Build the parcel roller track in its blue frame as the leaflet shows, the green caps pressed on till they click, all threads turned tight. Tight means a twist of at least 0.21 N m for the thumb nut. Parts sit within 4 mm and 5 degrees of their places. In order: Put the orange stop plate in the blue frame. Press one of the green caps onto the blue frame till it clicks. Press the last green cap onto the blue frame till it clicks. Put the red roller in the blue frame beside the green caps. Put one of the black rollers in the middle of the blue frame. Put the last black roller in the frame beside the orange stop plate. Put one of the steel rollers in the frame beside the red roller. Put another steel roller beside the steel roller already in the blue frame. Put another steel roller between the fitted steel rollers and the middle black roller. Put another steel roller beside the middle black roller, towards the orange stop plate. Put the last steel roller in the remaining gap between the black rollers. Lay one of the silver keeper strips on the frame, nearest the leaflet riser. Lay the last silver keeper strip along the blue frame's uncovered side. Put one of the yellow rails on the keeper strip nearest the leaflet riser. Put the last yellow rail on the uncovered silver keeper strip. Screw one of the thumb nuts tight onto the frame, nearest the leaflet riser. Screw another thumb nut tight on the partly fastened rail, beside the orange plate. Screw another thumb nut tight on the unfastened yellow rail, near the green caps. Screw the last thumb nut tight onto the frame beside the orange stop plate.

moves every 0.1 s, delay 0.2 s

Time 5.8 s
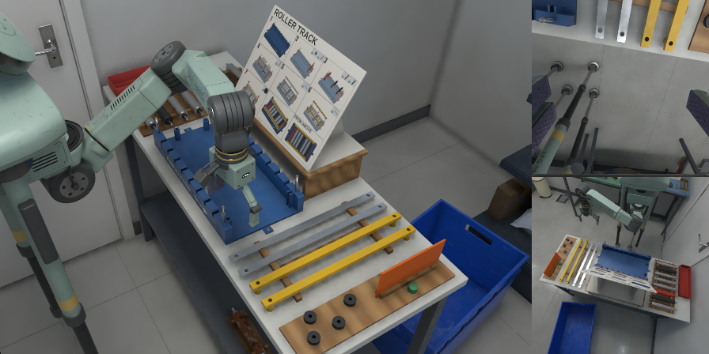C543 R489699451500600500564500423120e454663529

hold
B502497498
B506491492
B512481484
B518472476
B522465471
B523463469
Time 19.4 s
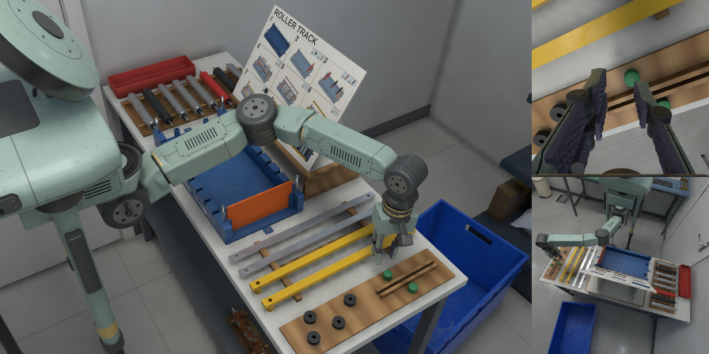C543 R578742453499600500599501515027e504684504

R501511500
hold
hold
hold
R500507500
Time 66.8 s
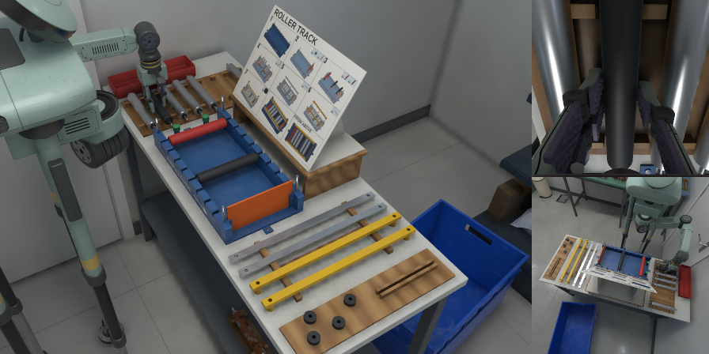C543 R418755622500600500586500552031e338696579

R501486500
R502472498500501500500
R506461491500504500500
R512461482500507499500
R521468471500512498500
R527479462500515498500
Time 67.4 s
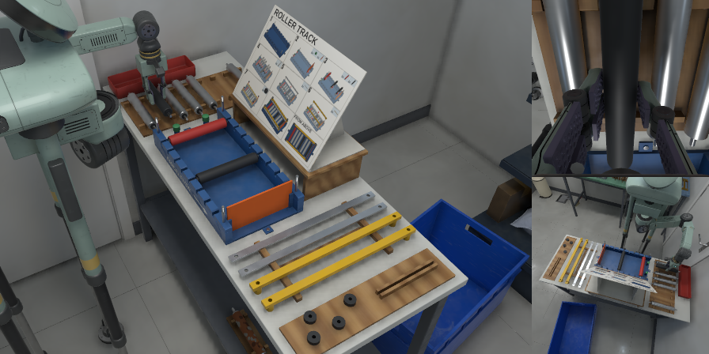C543 R419743619500600501587499548031e338691579

R531490456501517498500
R533496454501518498500
R533499453500519497500e516498513
R532500454499519497500e517497514
R532500454499518497500
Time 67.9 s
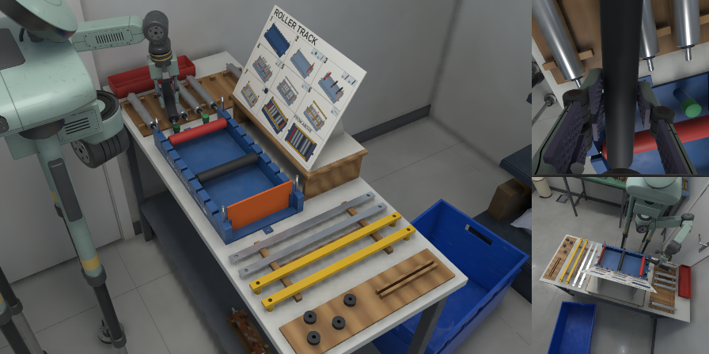C543 R434735599504600502597496522031e343687582

R533500454499518497500
R533500454499518497500
R532500455499518497500
R533500453499519497500
R532500454499518497500
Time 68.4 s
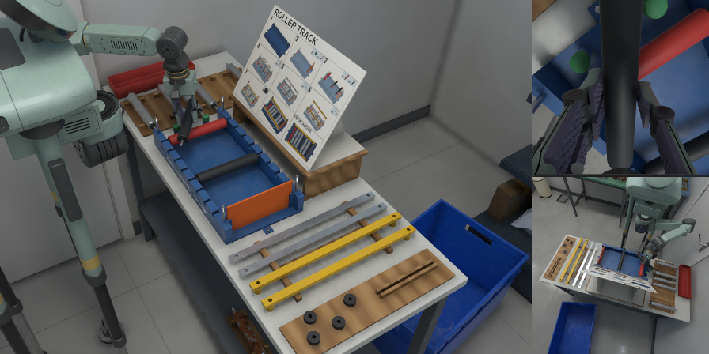C543 R451736575509600500599491490031e355685591

R533500454499518497500e551490516
R532499455498518497500e552491513
R533499454498519498500e557492512
R532500454498518498500e559493508
R533500454498518497500e560494504
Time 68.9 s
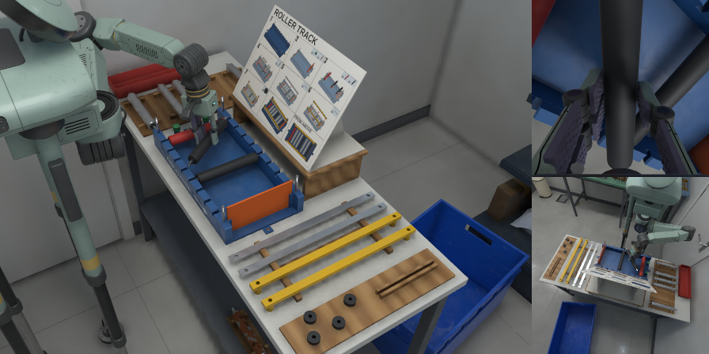C543 R468736551512599495590487458031e380680600

R532499454498518497500e560496500
R532499454498518497500e560497496
R532500455498518498500e559498492
R533500455497518498500e559500488
R531502458497517498500
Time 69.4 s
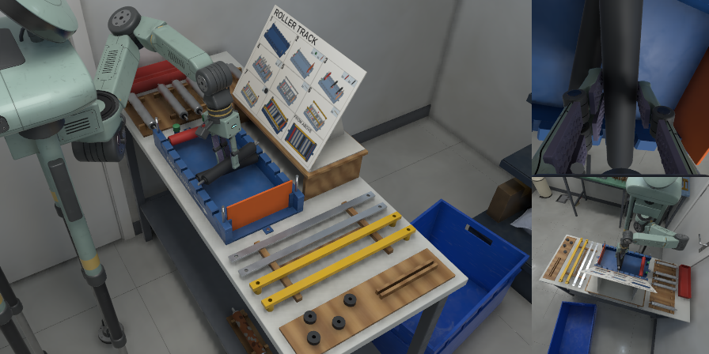C543 R484736527513598488571483432031e412677601

R526506463498514498500
R520510472499511498500
R513512483499507498500
R507513492
R502509499
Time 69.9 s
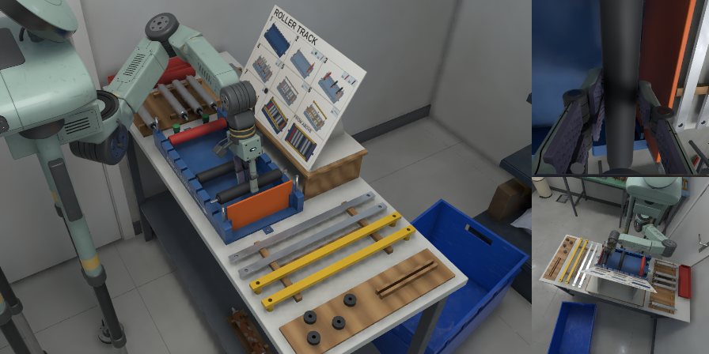C543 R497739509511598482551479417031e438678594

hold
hold
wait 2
R501502500
R501504500
R501505500
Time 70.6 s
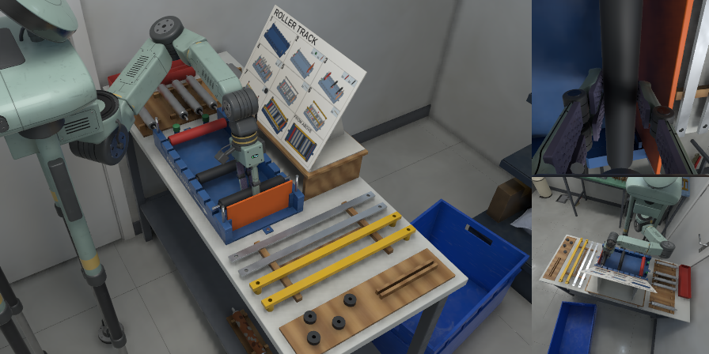C543 R498742508511598482550479416031e441680594

R500505500
R500505500
R500505500
R500505500
R500505500
